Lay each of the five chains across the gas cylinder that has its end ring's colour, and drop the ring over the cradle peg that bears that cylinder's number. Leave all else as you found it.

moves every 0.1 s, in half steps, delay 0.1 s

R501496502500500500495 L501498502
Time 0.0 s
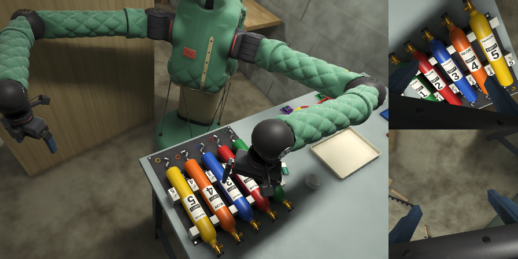C549 R388678377500600500596500473110e349638497 L551654337500600500404500527110e653618410

R516498503500490500500 L515498499
R541498506500474500486 L536498493
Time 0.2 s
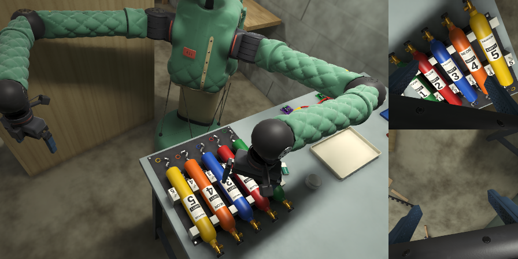C549 R388678377500600500596500474110e349639497 L551654337500600500404500527110e653618410

R567500509500456500500 L561498486
R587500510500440500491 L578498481
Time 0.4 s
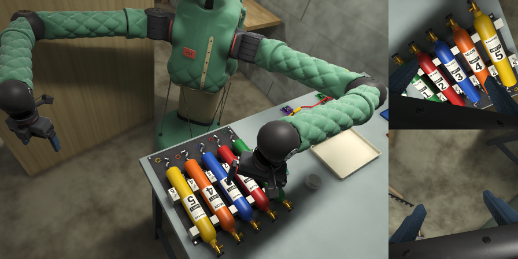C549 R394679378500600500599500486096e349639496 L556654335500600500404500527110e655619411

R598502510500432500500e521502460 L586498478e529512515
R600502511500430500491e522500457 L585496477e528508517
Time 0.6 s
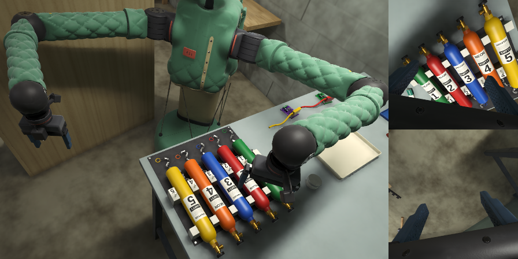C549 R403679379500600500600500509087e350639494 L564654333500600500404500527110e659621413

R600500511500430500500e525504454 L578494479
R598502510500432500491e525508454 L559496486
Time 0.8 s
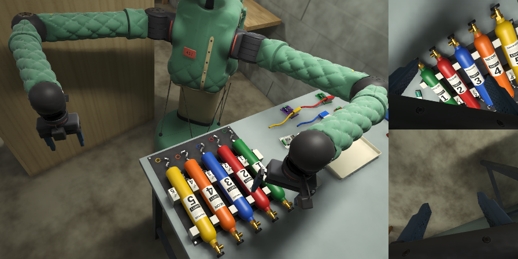C549 R414680380500600500594500535078e352639491 L573654330500600500404500527110e663621416

R600504511500430500500e528508451 L536496493
R599504512500430500491e530508450 L515496499
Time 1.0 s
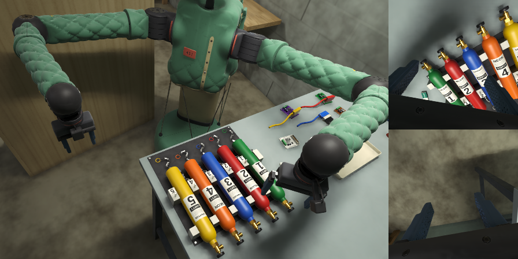C549 R425680381500600500582500557069e354639487 L579654329500600500404500527110e666622418

R599502512501430497500e535506446
R596500511501432497491
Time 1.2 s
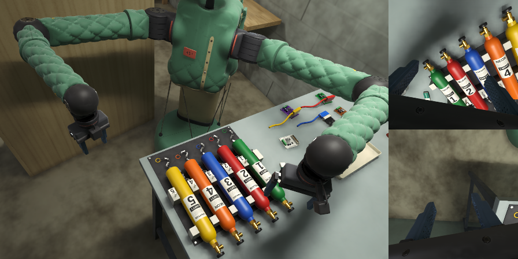C549 R435681382499600500564501576060e357639482 L580654329500600500404500527110e667622419

R601502513500430500500
R603504513500432500491
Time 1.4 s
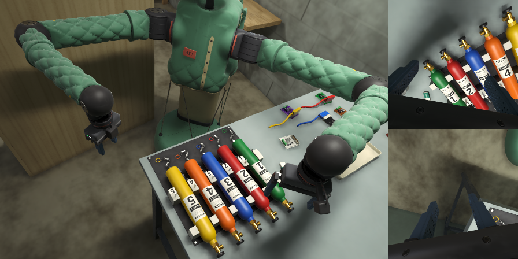C549 R446681383500600500543500590051e361639477 L580654329500600500404500527110e667622419

R606506514499432498500e550506439
R605508512499432498491
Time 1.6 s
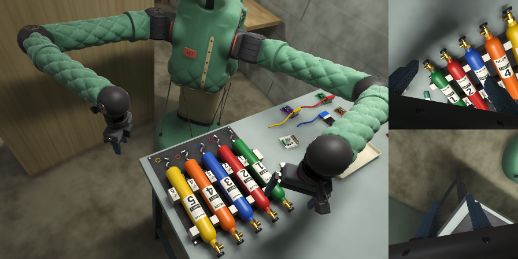C549 R458682384500600500518500598042e365640472 L580654329500600500404500527110e667622419

R599510512500432500500
R594518512500430500494
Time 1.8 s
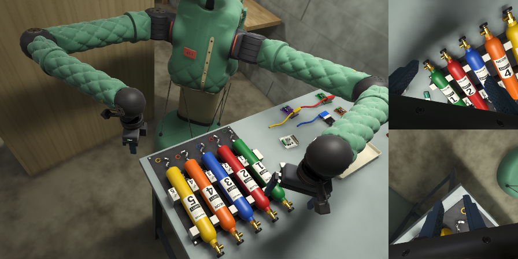C549 R468683385500600500493500600033e370639466 L580654329500600500404500527110e667622419

R579518511499436498500
R561516509499448498500e537516463
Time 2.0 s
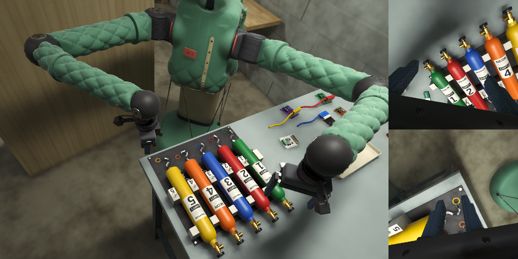C549 R478685386500600500468500595027e375641460 L580654329500600500404500527110e667622419

R536510506500466500500 L497496503
hold
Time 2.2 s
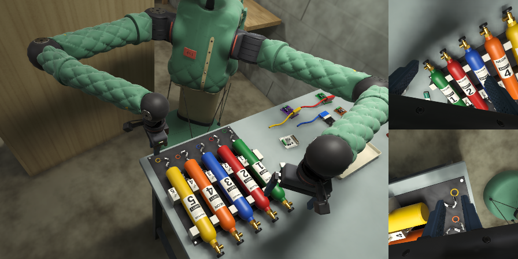C549 R484687387500600500452500588027e378642457 L580654329500600500404500527110e667622419

hold
R497496503
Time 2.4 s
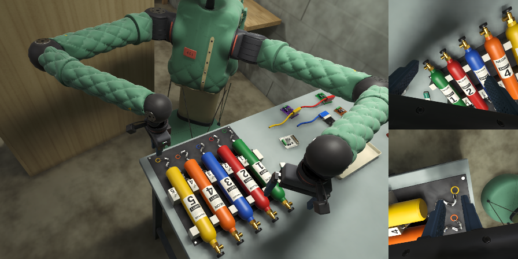C549 R485688387500600500449500586027e380642456 L580654329500600500404500527110e667622419

hold
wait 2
R500494504 L498492505
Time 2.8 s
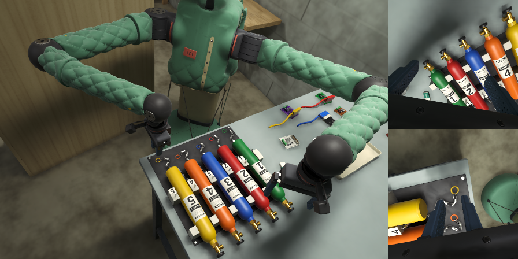C549 R485687387500600500450500586027e380642456 L580654329500600500404500527110e667622419

hold
hold
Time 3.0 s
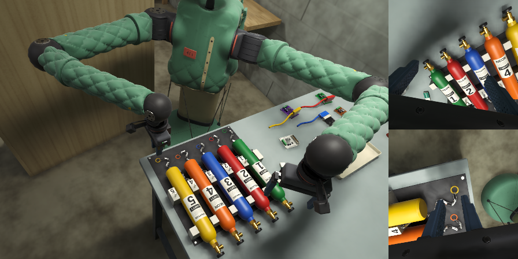C549 R485687387500600500450500586027e380642456 L580654329500600500404500527110e667622419

hold
hold
R499512503
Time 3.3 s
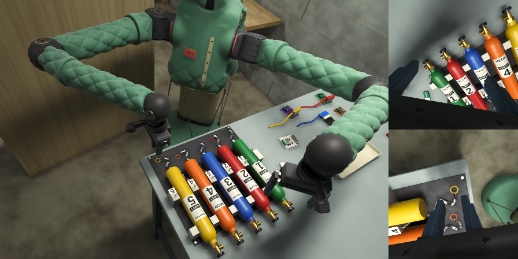C549 R485687387500600500450500587027e380642456 L580654329500600500404500527110e667622419

R499530503499504498500 L499496503
R498552505499506498500
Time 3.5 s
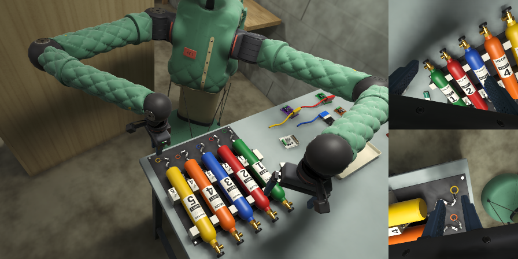C549 R485688387500600500450500587027e379643456 L580654329500600500404500527110e667622419

R500562504500506500500
R500558504500506500500e504534494
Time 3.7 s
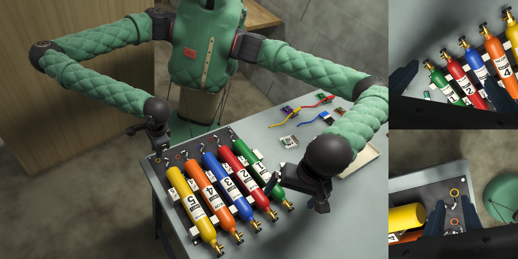C549 R485693387501600500452500588027e379646456 L580654329500600500404500527110e667622419

R501544504e506526493
R500530504498502501500e503518497
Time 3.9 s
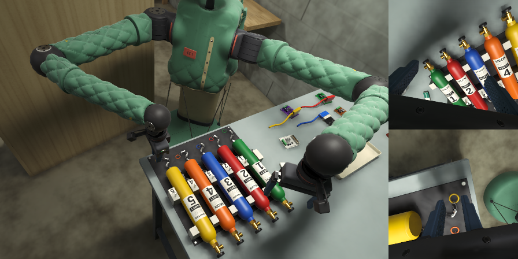C549 R485701387500600500454500589027e379649456 L580654329500600500404500527110e667622419

R500524504
R499512503
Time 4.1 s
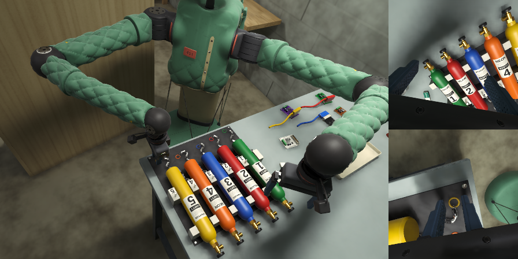C549 R485704387500600500455500589027e379650456 L580654329500600500404500527110e667622419

hold
R499498503
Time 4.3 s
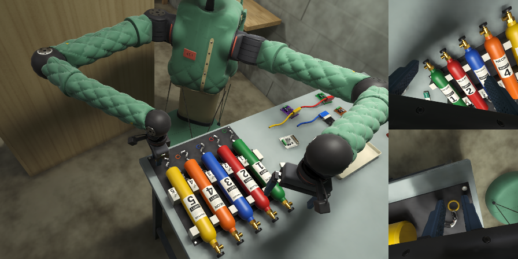C549 R485706387500600500455500589027e379651456 L580654329500600500404500527110e666623419

R498496501500500500473
hold
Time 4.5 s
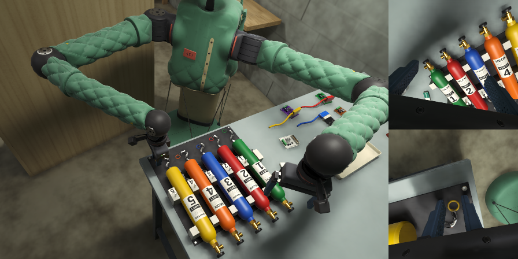C549 R485706388500600500455500589027e379651456 L580654329500600500404500527110e666623419

R499498503
hold
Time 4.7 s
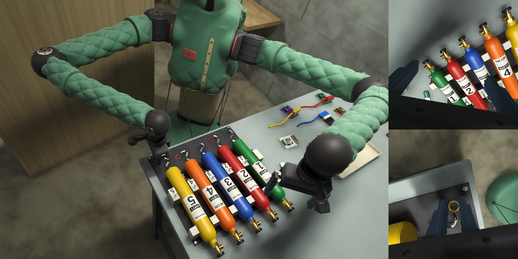C549 R485706387500600500455500589019e379651456 L580654329500600500404500527110e666623419

hold
hold
R508480499
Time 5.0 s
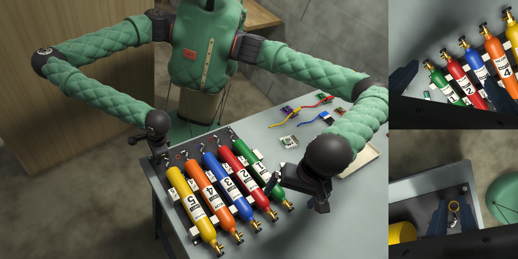C549 R485706387500600500455500589019e379651456 L580654329500600500404500527110e666623419

R519460493
R535436485
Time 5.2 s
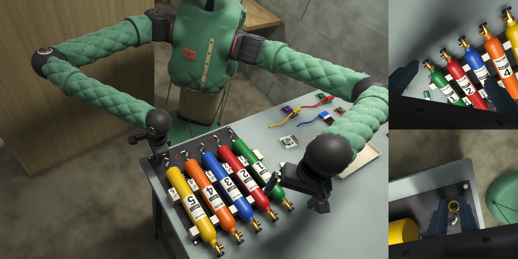C549 R486704387500600500455500589019e379651455 L580654329500600500404500527110e666623419

R547424478500498500500
R560424467e563466453
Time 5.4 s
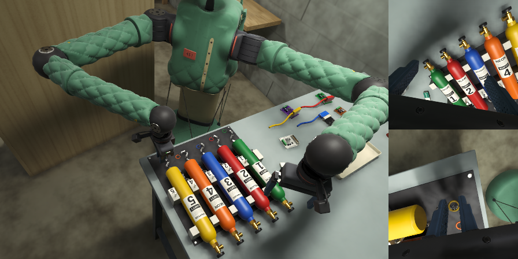C549 R490697385500600500455500589019e382648453 L580654329500600500404500527110e667623419

R567434458499498498500e573468449
R565450446499496498500
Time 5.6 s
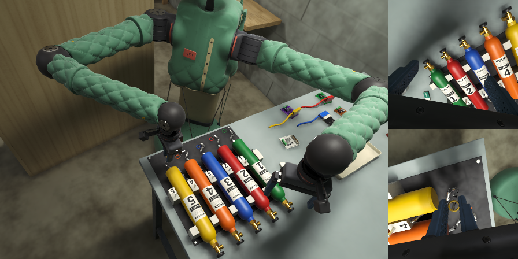C549 R497689381500600500454500589019e388644448 L580654329500600500404500527110e667623419

R558464433
R539482417
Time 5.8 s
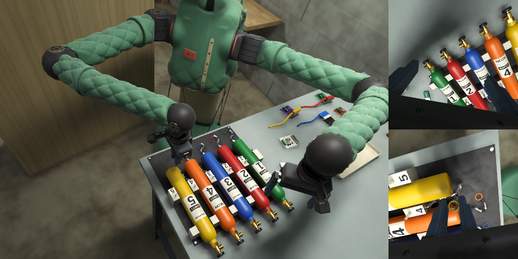C549 R504685374500600501452500588019e396641443 L580654329500600500404500527110e666623419

R521498407498498501500e572508458
R492512405e556510468
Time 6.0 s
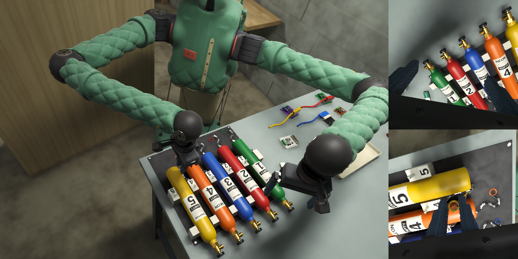C549 R508684365500600501452499588019e403640439 L580654329500600500404500527110e666623418

R474516414497498499500e537518480
R469514435e530520482
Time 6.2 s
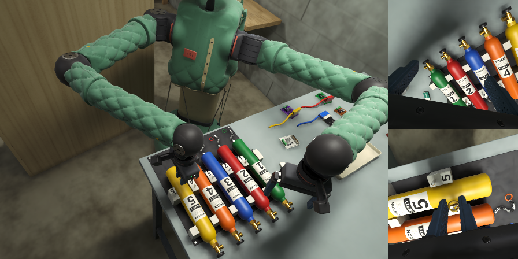C549 R507685355500600501451499587019e409640436 L580654329500600500404500527110e666623418

R477510455
R486504480498498501500
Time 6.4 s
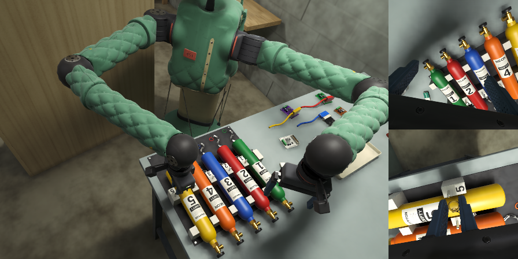C549 R504687348501600501451500587019e411641435 L580654329500600500404500527110e666623419

R493500494
hold
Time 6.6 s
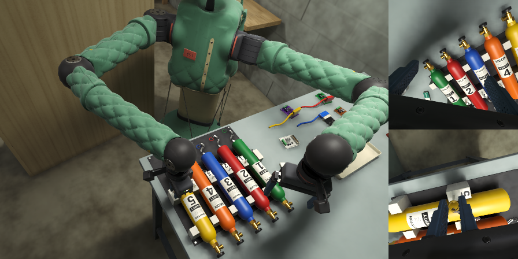C549 R503688346501600500450500587019e412642434 L580654329500600500404500527110e666623419

hold
hold
R497508503
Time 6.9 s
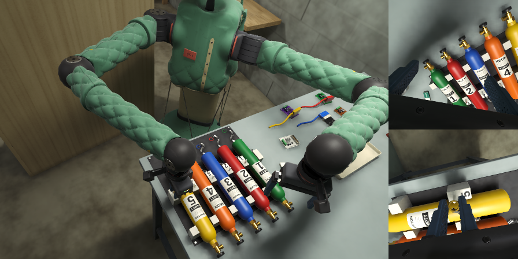C549 R503688346500600500450500587019e412642434 L580654329500600500404500527110e666623419

R498516505
R500522504
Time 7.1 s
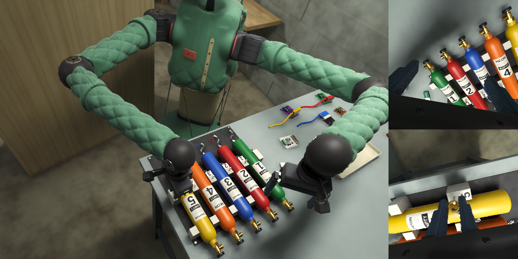C549 R503689346500600500450500587019e412642434 L580654329500600500404500527110e666623419

R501520502
R501520504
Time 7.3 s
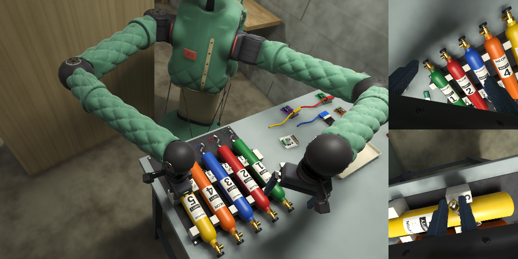C549 R503692346500600500450500587019e412644434 L580654329500600500404500527110e666623419

R501518504498500501510
R501510504498500501508
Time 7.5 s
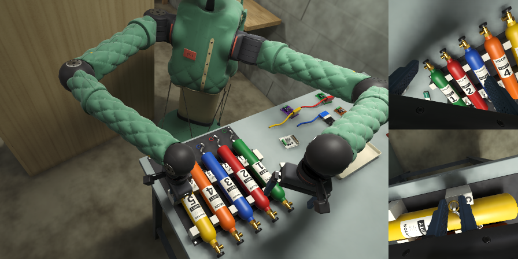C549 R503694346500600500450500587019e412645434 L580654329500600500404500527110e666623419

hold
hold
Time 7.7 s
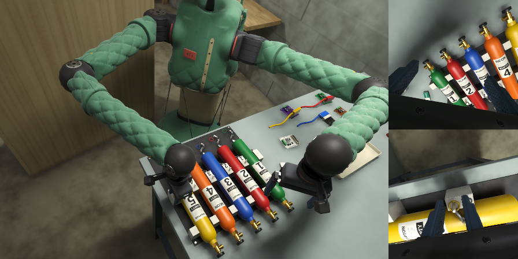C549 R504695346500600500450500587029e411646434 L580654329500600500404500527110e666623419

hold
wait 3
R499476503
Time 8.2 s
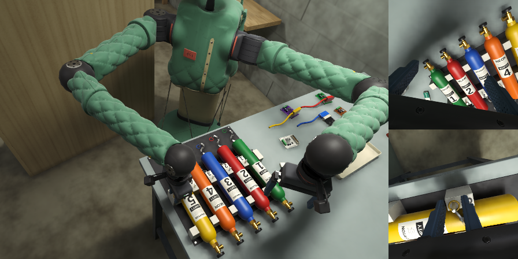C549 R504695346500600500450500587027e411646434 L580654329500600500404500527110e666623419

R498454507e513480495
R500444534
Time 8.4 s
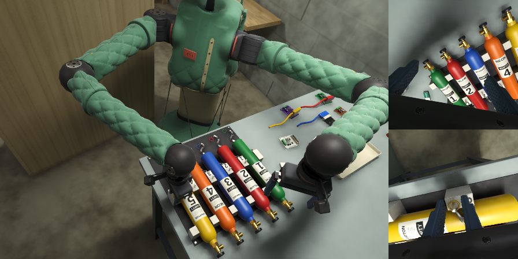C549 R504694346500600500450500587027e412646434 L580654329500600500404500527110e666623419

R499452566500498500500
R500474590
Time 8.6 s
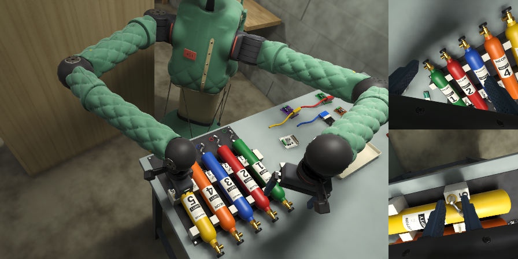C549 R504688349500600500450500587027e410642435 L580654329500600500404500527110e666623419

R498492603502496499500e459502522
R500504609502496499500
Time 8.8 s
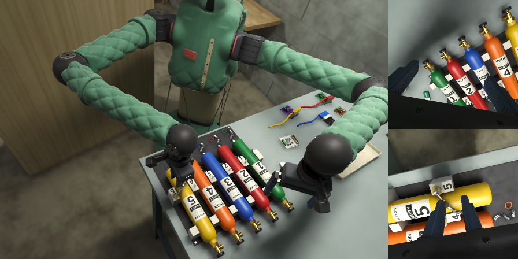C549 R504685358500600499449501586027e405641438 L580654329500600500404500527110e666623419

R500506609502496499500
R500516609502496499500
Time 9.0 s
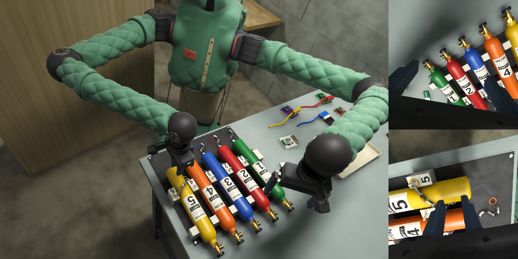C549 R504685369500600499448501585027e400640441 L580654329500600500404500527110e666623419

R500522603502496499500e465516522
R501522581e476516515
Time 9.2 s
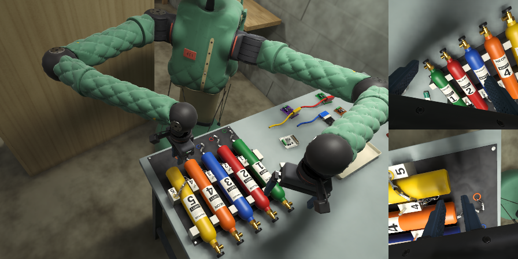C549 R504687380500600499447501585027e395642444 L580654329500600500404500527110e666623419

R500518558502498499500
R500510528
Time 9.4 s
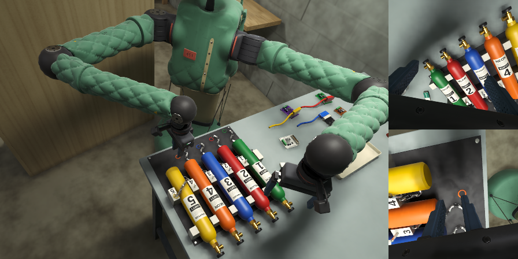C549 R504690389500600499446501584027e391642446 L580654329500600500404500527110e666623419

hold
hold
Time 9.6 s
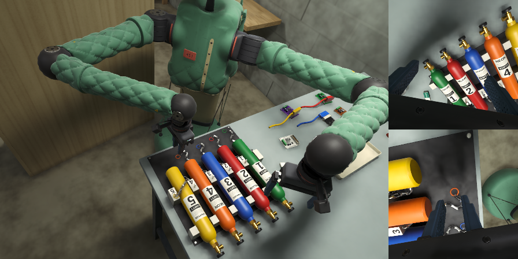C549 R504691393500600500445500584027e390643447 L580654329500600500404500527110e666624419

R499498503
R499500503
R499518503500498500500
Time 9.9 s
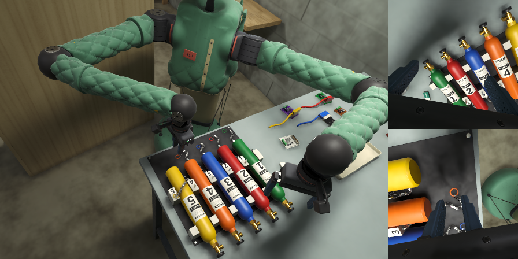C549 R504691393500600500446500584027e390644447 L580654329500600500404500527110e666624419

R500538504
R500550504501498502500
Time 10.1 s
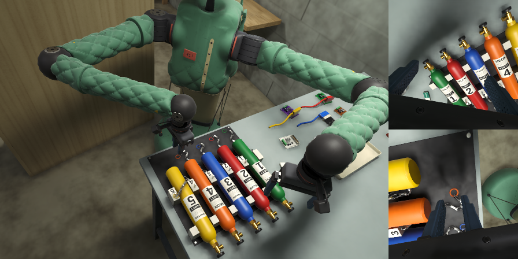C549 R504693393500600500445500584027e390645447 L580654329500600500404500527110e666624419

R499554503499496503500
R501546502
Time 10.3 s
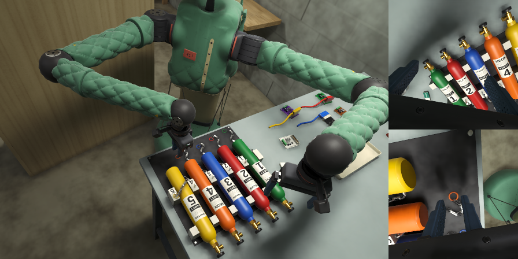C549 R504699393500600501445499583027e390648447 L580654329500600500404500527110e666624419

R501530504e501518497
R500514504
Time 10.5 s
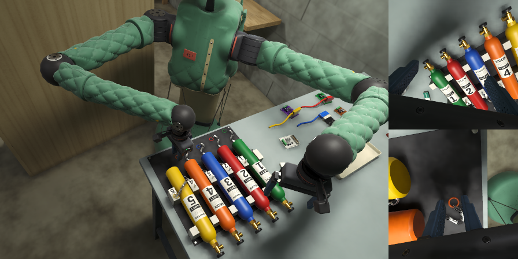C549 R504704393499600500443499582027e390651446 L580654329500600500404500527110e666624419

R499502503
hold
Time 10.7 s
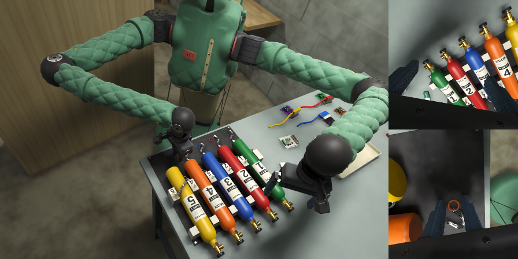C549 R504706393499600500443500582027e390651446 L580654329500600500404500527110e666624419

R499498503499500498474
hold
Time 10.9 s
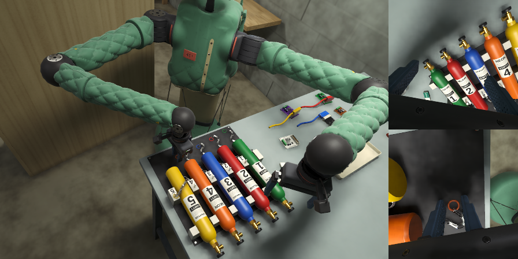C549 R504706393499600500443500582027e390651446 L580654329500600500404500527110e666624419

R499498503500500500500
hold
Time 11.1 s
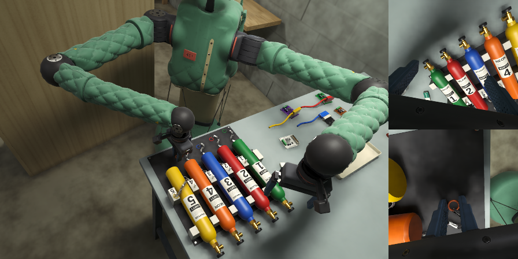C549 R504706393500600500443500582019e390651447 L580654329500600500404500527110e666624419

hold
hold
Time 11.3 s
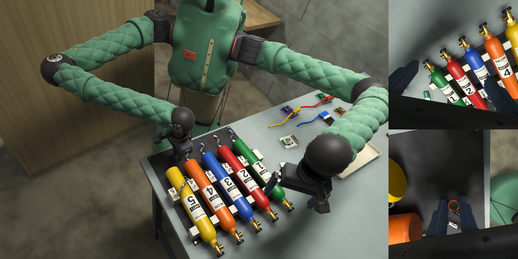C549 R504706393499600500443500582019e390651446 L580654329500600500404500527110e666624419

R506480500
R516460496500502500500
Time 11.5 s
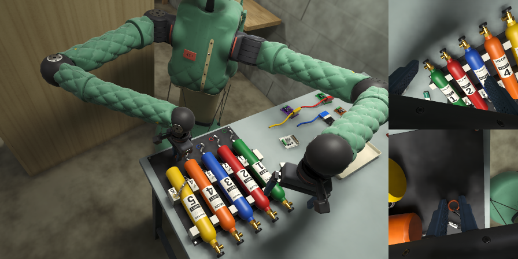C549 R504706393500600500443500582019e390651447 L580654329500600500404500527110e666624419

R528438489500504500500
R541426485
